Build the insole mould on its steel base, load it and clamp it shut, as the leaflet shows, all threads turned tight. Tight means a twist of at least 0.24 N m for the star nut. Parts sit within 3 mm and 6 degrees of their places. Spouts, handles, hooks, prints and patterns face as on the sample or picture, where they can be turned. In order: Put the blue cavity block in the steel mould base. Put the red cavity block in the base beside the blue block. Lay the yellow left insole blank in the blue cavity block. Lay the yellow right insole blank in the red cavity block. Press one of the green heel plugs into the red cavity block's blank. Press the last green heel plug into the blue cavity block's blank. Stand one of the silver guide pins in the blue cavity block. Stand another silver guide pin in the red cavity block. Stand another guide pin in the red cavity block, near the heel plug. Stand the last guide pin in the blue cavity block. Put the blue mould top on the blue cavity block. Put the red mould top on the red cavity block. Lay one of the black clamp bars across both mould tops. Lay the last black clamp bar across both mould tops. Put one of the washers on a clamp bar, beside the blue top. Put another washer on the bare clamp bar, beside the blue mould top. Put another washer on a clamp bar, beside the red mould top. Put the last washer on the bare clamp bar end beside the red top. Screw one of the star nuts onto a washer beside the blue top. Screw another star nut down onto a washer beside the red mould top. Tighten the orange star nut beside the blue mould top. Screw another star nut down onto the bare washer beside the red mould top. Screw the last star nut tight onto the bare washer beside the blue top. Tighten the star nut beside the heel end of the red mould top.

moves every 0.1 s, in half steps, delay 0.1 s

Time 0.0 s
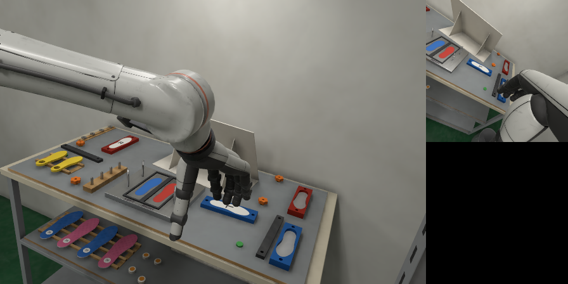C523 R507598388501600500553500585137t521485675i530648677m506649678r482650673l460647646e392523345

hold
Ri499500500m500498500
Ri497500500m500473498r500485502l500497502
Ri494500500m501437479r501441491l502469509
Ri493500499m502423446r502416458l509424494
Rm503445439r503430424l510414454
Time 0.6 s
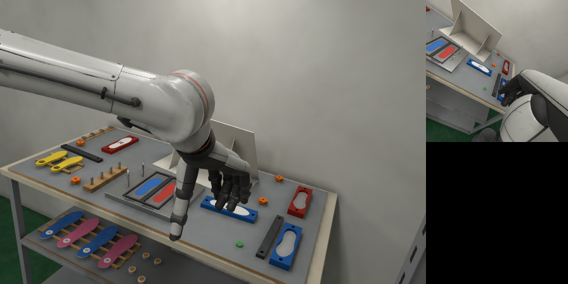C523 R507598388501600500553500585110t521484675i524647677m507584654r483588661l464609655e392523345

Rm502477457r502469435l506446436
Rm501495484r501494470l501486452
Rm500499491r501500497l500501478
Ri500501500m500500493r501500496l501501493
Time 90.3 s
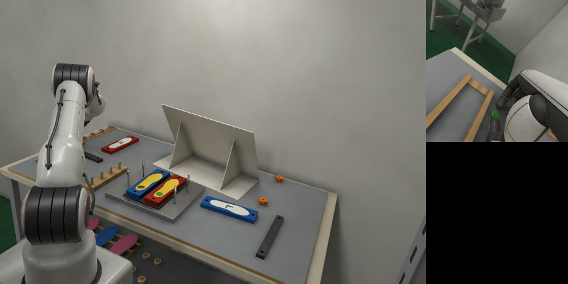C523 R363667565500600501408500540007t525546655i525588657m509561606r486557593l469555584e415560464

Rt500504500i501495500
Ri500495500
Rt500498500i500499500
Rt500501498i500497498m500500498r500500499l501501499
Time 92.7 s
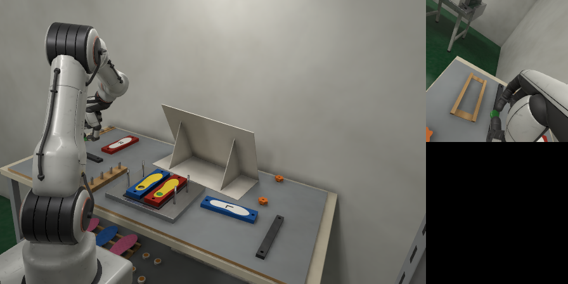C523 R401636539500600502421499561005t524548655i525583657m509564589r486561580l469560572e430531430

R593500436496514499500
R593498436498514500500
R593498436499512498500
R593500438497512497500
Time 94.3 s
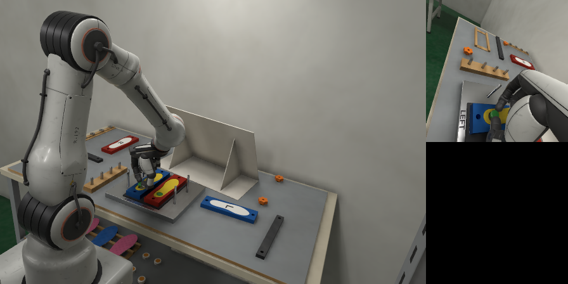C523 R457655501501600501441500581005t524548655i525583657m509564589r486561580l469560572e440525409

Rt502506497i501494497
Rt502504498i501496498
R500502500504500501500m500500501
R502506500506500499500r500500501l501499501
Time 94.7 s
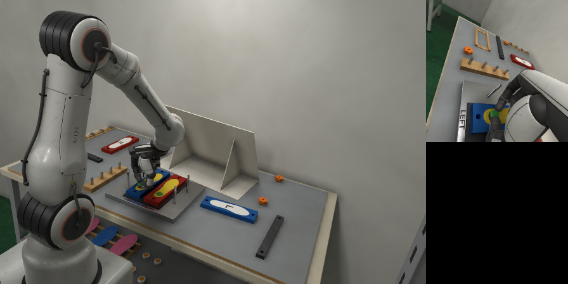C523 R457656501501600502441499581005t525548655i526583657m509564590r486561580l469560572e440525409

R502508500t500504498
R500508500502500500500
R498508500
R500508498
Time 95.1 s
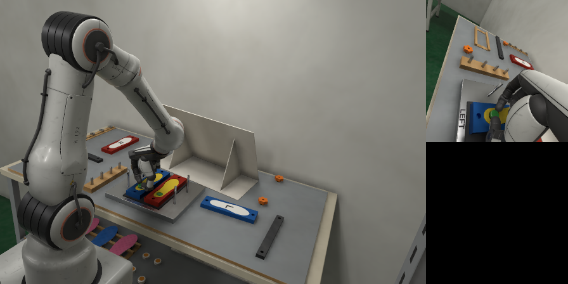C523 R457657501501600504441498581005t525548655i526583657m509564590r486561581l469559573e441525410

R500508498
R500508498m500500501
R500498498t501506498i501495498
Rm500500499r500500499
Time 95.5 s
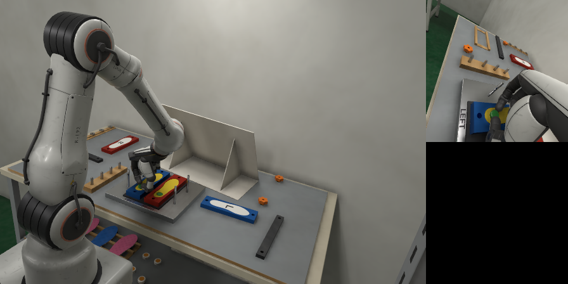C523 R457657501501600504441498581005t525548654i526583657m509564591r486561581l469559573e441525410

Rl500501499
hold
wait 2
Rt500504499i500497499
Rt500501500i500499500
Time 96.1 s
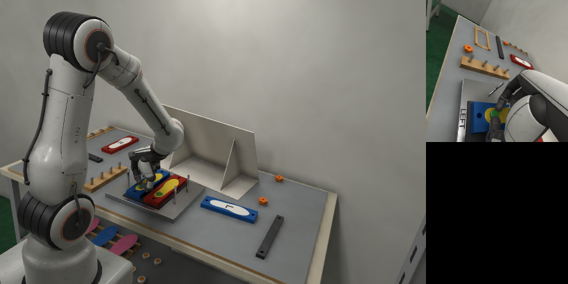C523 R457658501501600504441498581005t525548655i526583657m509564589r486561580l468560572e441525410

Rt500499500i500501500
Rt500498500i500502500
Rt500497500i500503500
Ri500502500
hold
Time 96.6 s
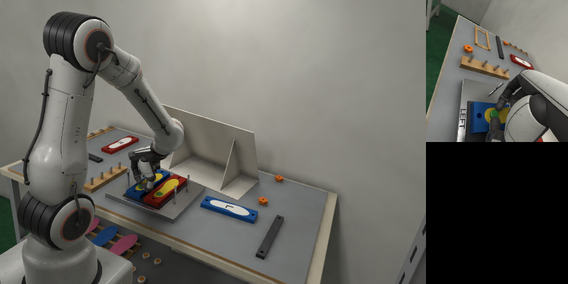C523 R457658501501600504441498581009t525545655i526586657m509564589r486561580l468560572e441525410

Ri500501500
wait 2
R500498498
R500494498
R501492496m500500502r500499501l500499501
R503490495497500497500t500501500m500499508r500499502l501497504
R506488491493500494500m500497510r500497509l502496506
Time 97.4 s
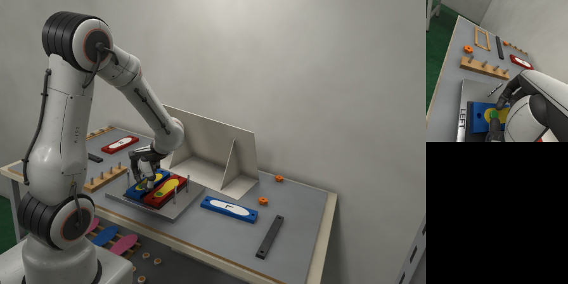C523 R457657501501600503441498581009t525545655i526587657m509564591r486560581l468559573e441525409

R507490487491498494500i499500500m500498510l501499506
R510494484489500493500m500500508r500499504l501499504
R510498486489500493500m500500503r500500503l500500502
R509498488491500496500m500501503r500500503l500500502
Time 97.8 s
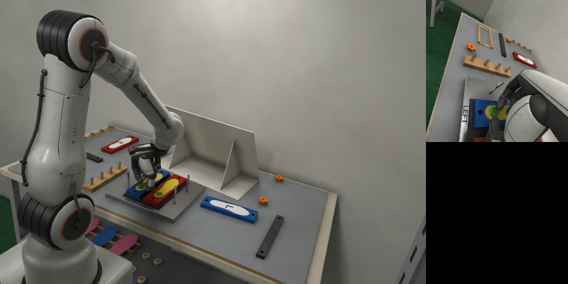C523 R459655498506600496441507581007t525546655i525587657m509561603r486558588l469556580e439524407

Rl500500502
Rr500500503l501500502
Rr500500503l501500502
Rl501500502
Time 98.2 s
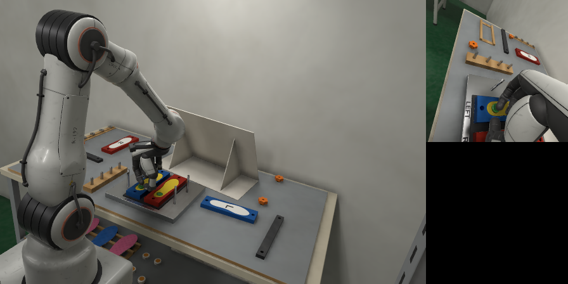C523 R460655497507600493441510580008t525546655i525587657m509562605r486557593l470556583e439524407

Rl500500502
hold
R499500498
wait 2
R500500500
R500504500
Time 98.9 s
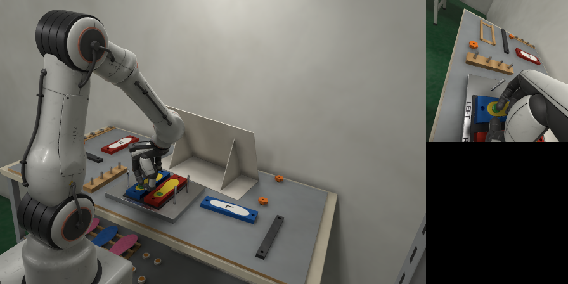C523 R460655497507600493441510580008t525546655i525587657m509562605r486558594l469556584e439524407

R500508498499500498500
R500510498
R500510498500500500500
R500512498
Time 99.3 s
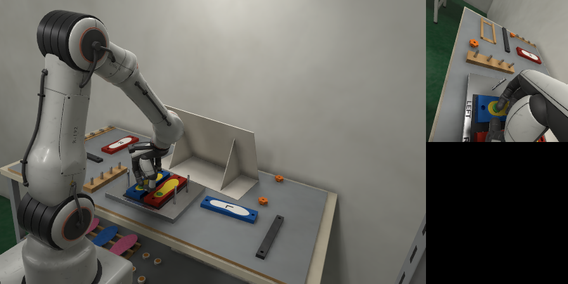C523 R460657497508599492441511580007t525546655i525586656m509562605r486558594l469556584e440525409

R500512498i500501501
R500512498
R501514496
R501518496i499503503
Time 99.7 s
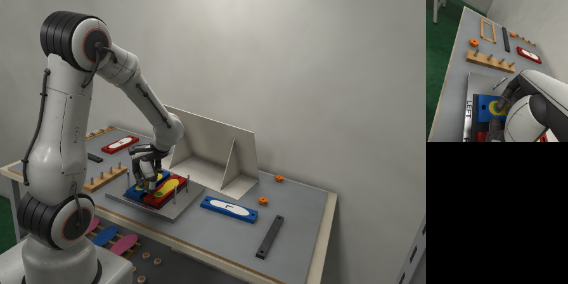C523 R460658497507600493442510581007t525546655i526585655m509562605r486558594l469556584e440525409

R500500500500500500500i499504503
R501498496t499501501
Ri499504503
hold
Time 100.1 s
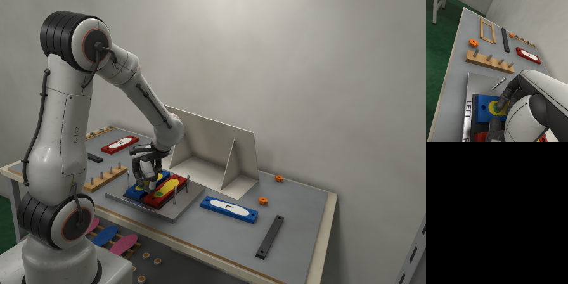C523 R460658497507600493442509581007t524546655i525587656m509562605r486558594l469556584e440525409

hold
hold
R500500498499500498500t500499500
R499478498t501498500i499504502
R495450503500500500500
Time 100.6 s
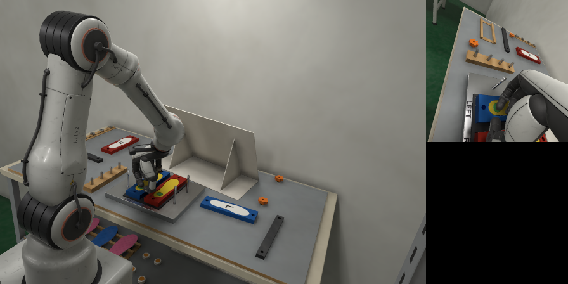C523 R460657497507599493442510581008t524546655i525588658m509562605r486558594l469556584e439524408

R479428518503500503500i500501499
R460424532505500505500i501498498
R440446547505500505500
R429474557505500505500
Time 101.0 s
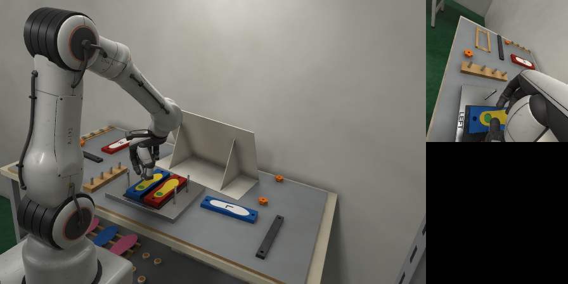C523 R454643502505600496442507581010t525545655i525590657m509562605r486558594l469556584e435523402

R421492566507500506500i500499500
R419500565509500506500
R419504563509500506500
R422510562508500508500
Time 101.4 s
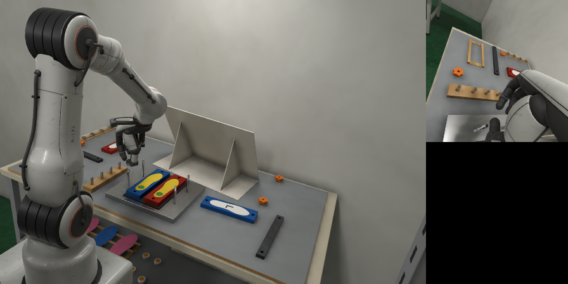C523 R437641516502600499441502581010t525545655i525589657m509562605r486558594l469556584e435524409

R429532557508500508500
R444554546509500506500
R467562525
R488554507505500503500
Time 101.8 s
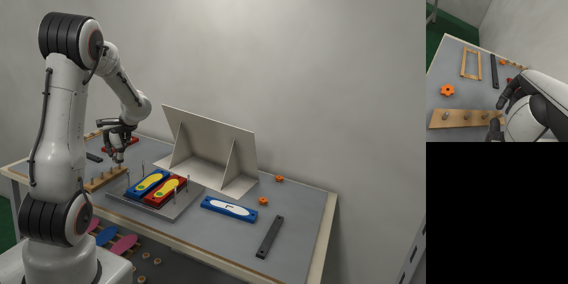C523 R423650528499600503441497581010t525545655i525588657m509562605r486558594l469556584e435527420

R500532498
R503512497
hold
hold
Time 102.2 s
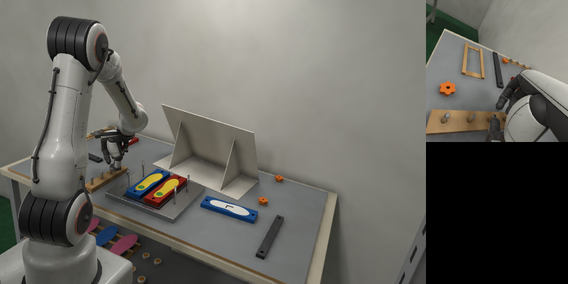C523 R422655529497600505441495580010t525545655i525588657m509562605r486558594l469556584e436528423

hold
hold
R502498499
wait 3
R502500500502500500500
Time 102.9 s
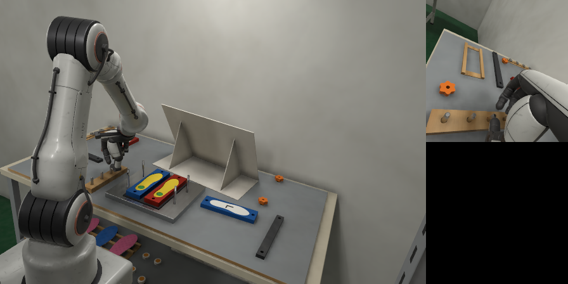C523 R422655529497600505441494581010t525545655i525588657m509562605r486558594l469556584e436528423

R502504500504500501500
R500506500
R500508498
R500510498
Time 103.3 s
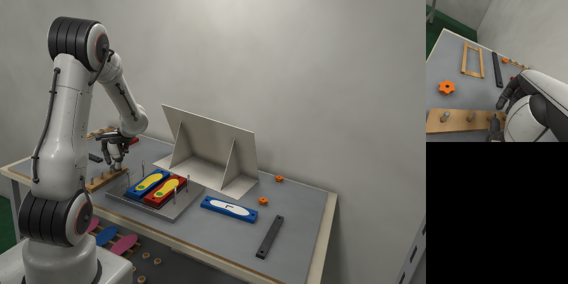C523 R422657529497600506441493580010t525545655i525588657m509562605r486558594l469556584e436528424

R500510498
R500508498
R500510498
R500510498
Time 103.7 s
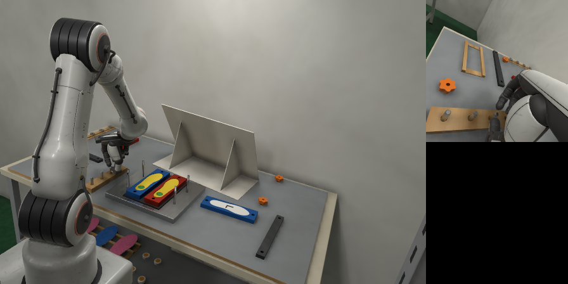C523 R422659529497600506441493580010t525545655i525588657m509562605r486558594l469556584e436529426

R500508498
hold
hold
Ri500499500
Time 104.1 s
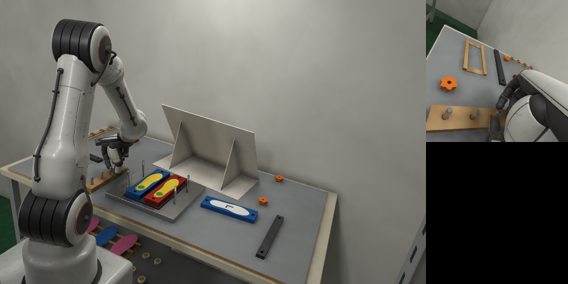C523 R422661529497600506441493580010t525545655i525588657m509562605r486558594l469556584e436530427

R503496497t499505500i500495500
hold
Ri501495500
Rt500503500i500494500
Rt500503500i500494500
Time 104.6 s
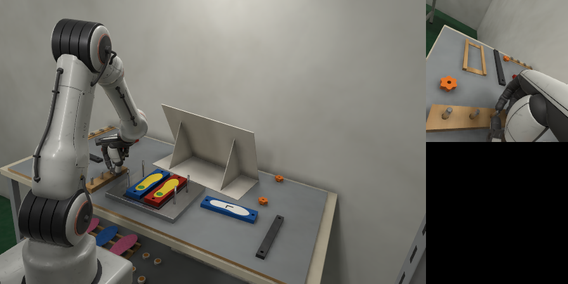C523 R422660529497600507441493580002t524549655i526583657m509562605r486558594l469556584e436529426

Rt500503500i500494500
R500496498t500498499i499505499
R500484498t501493499i499511498
R500472498t501492499i499512498
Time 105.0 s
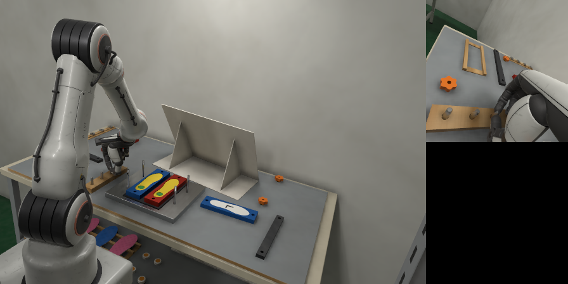C523 R422660529497600506441493580001t524550655i526582657m509562605r486558594l469556584e436529426

R500468498t500495500i499505500
R500472498t500499500i500500501
R500482498500500502500t500501500i500498501
hold
